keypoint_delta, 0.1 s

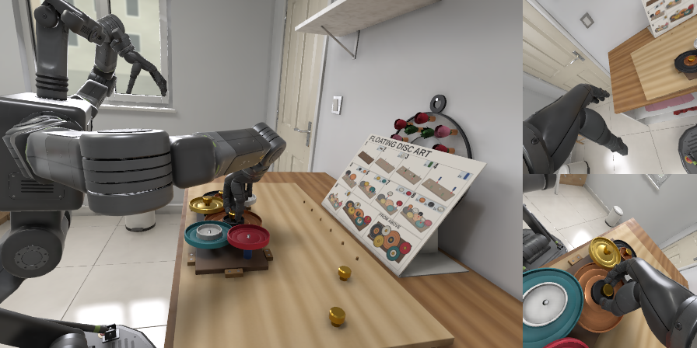R -48 297 666, 0 100 -1, -46 1 89, 29, tips 15 25 125, 24 69 126, 6 69 125, -10 40 66, -21 39 60. L -413 23 1060, 0 100 0, -89 0 -46, 96, tips 15 12 123, 21 -106 124, 4 -106 125, -13 -107 122, -28 -104 102. Base. Camera 372, 2 27 96, 100 -7 0

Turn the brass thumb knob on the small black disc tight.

R500500500519500517483500485t500500500i500500500m500500500r500500500l500500500 L500500501501500499501501499 B500500500
